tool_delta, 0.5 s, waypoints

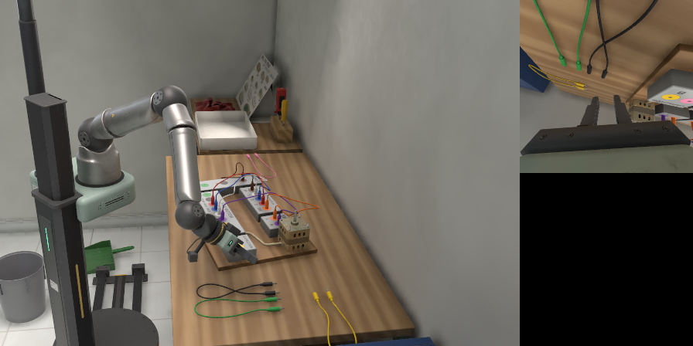R 15 852 1229, 73 66 15, -42 28 86, 26. Base. Camera 1805, 2 43 90, 100 -5 0

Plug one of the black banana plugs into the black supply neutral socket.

R518489521502497544500
